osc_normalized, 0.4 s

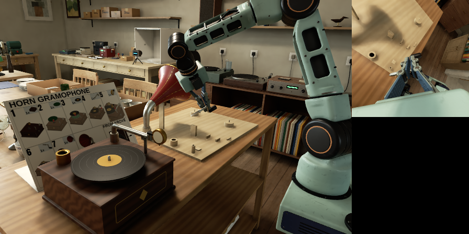R 462 -97 1006, -9 -57 -82, -61 -62 50, 4. Base. Camera 17 746 1291, 54 -78 -33, -82 -57 2

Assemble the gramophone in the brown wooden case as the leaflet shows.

[-0.034, 0.192, -0.067, 0.333, 0.240, 0.237, 1.00, 0.000, 0.000, 0.000]
